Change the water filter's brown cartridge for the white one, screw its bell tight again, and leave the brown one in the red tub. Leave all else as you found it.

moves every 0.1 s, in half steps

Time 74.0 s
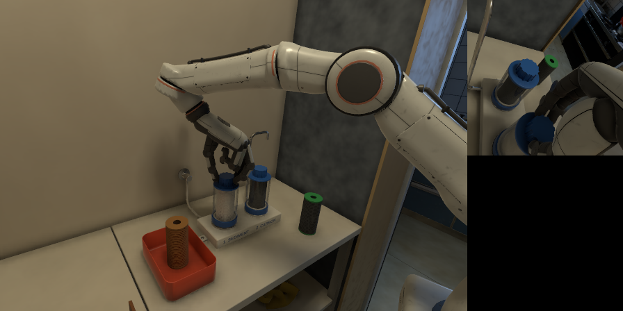C522 R504583422500600500600500504037t521536677i534595678m509595678r485561579l469560572e557507360

R504498502500480500500t500499500i500502500m500502500
R503498501500464500500t500499500i500503500m500502500
R503498498500442500500t501496500i500505500m500506500r500499501l500499501
R503498498500422500500t501492500i500508500m500509500r500498506l501498505
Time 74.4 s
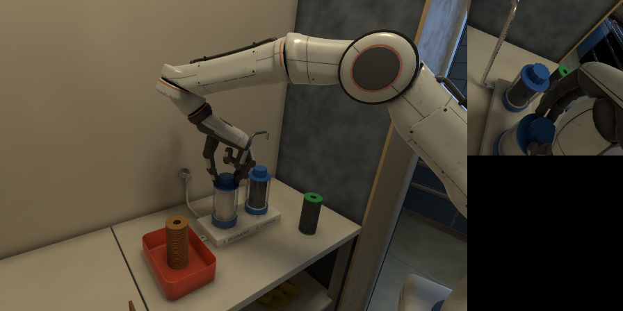C522 R504583423500600500595500530044t521533677i534598678m509599678r485561579l469559572e561500355

R503496498501410502500t501491500m500507500r500498505l500498504
R503496498501408502500t500496500r500498509l501498508
R503496498501406502500r500500506l500499505
R503496498501404502500t500502500r500500505l500501504
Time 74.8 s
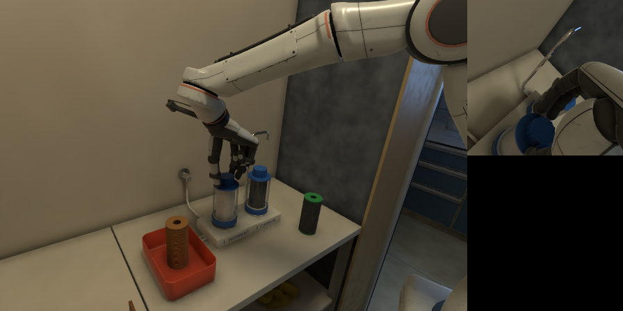C522 R504583423500600500553500585057t521526677i534605678m509605678r486558589l469557580e576485344

R503496498501404502500r500500503l501500502
R503496498501404502500r500500503l501500502
R503496498501408502500r500499502
R504496500499422503500r500499502l501499502
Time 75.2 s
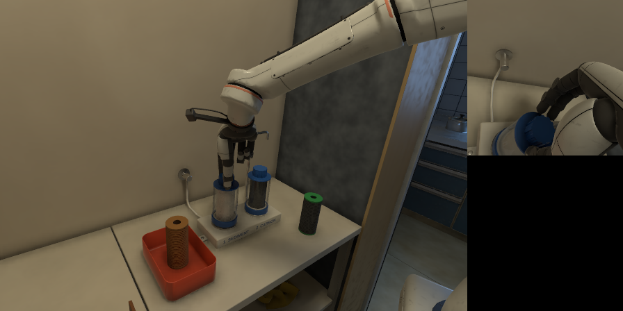C522 R504583423501600499493501600056t521528677i534605678m509606678r486558592l469557582e592477338

R504496500499434503500
R503496501499444503500
R503496501499454503500
R504496502499460503500l500500501
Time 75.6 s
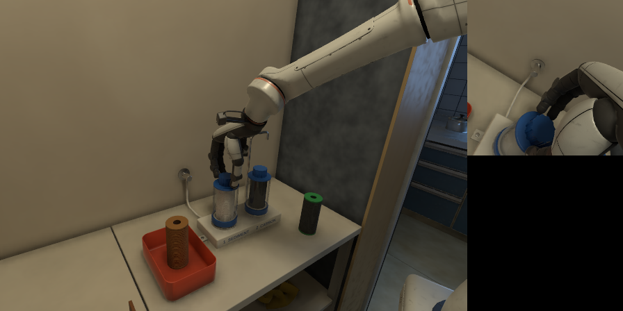C522 R504583422501600499444501583056t521528677i534605678m509606678r486557594l470556584e598475337

R503498501501462502500
R503498501501464502500
R503498501499466503500
R503496501499464503500
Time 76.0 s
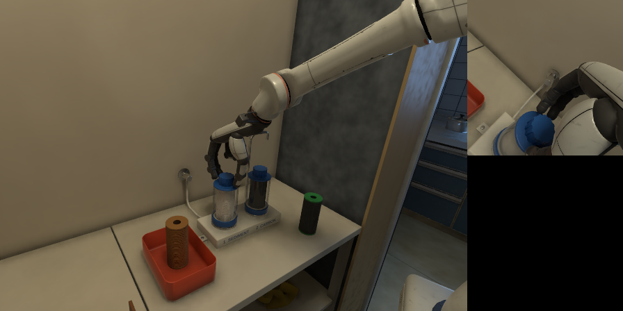C522 R504583423501600500424500565056t521528677i534605678m509606678r486557594l469556585e600475339

R502498499498462501500
R500498500498460501500
R500498500498456501500
R500496500498452501500
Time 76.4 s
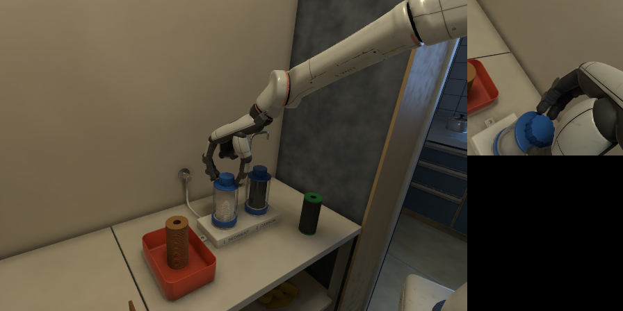C522 R504583423501600501410500543056t521528677i534605678m509606678r486557594l469556585e599477343

R502498499497444502500
R502496499497436502500
R500496500498426501500
R500498500498418501500
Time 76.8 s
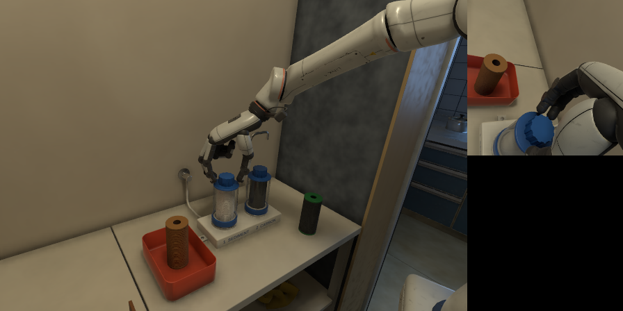C522 R504583423501600501400501493056t521528677i534605678m509606678r486557594l469556585e594481352

R503498501497410502500
R503498501496410500500
R502498499497410499500
R502500499497410499500
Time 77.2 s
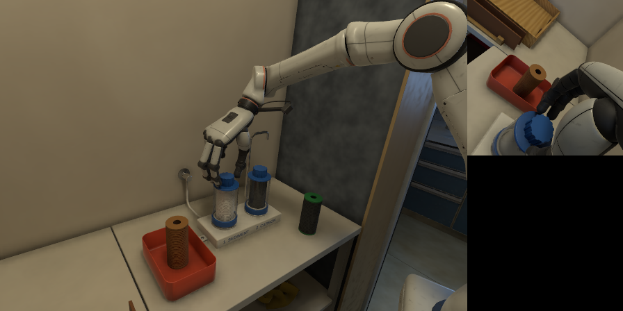C522 R504583423499600502427501432056t521528677i534605678m509606678r486557594l469556585e584492367

R502498499496422498500
R499498498496442498500
R501498497496464498500
R502500499498484497500
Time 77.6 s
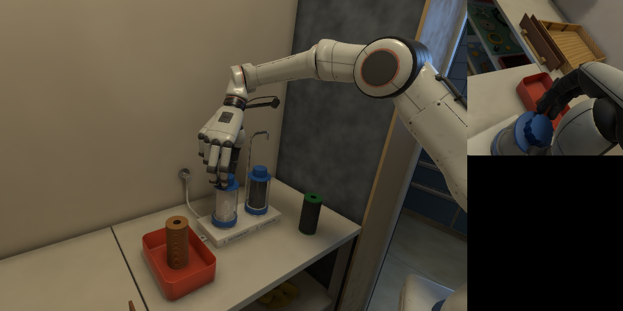C522 R504583423499600501464500407056t521528677i534605678m509606678r486557594l469556585e575503374

hold
R501498497
hold
hold
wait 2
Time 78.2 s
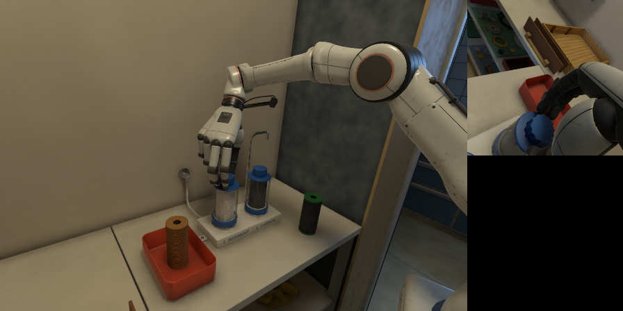C522 R504583423500600500466500406056t521528677i534605678m509606678r486557594l469556585e574504375

R502498496
hold
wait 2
Rt500506500i500495500m500494500
Rt500511500i500489500m500488500
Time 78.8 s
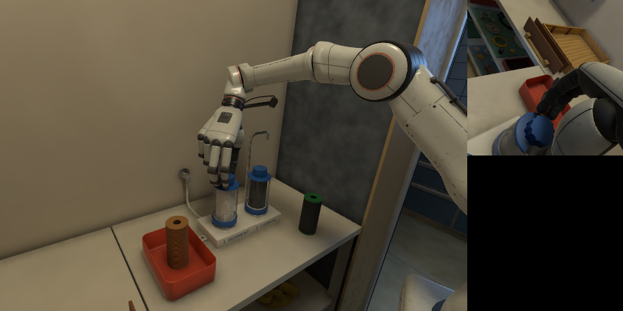C522 R504583422500600500466500406054t522529677i534604678m509604678r486557594l469556585e574504375

Rt500512500i500488500m500488500
Rt500511500i500488500m500488500
Rt500503499i500500499m500498499
Rt501512496i499496498m499495497r500500497l501500497
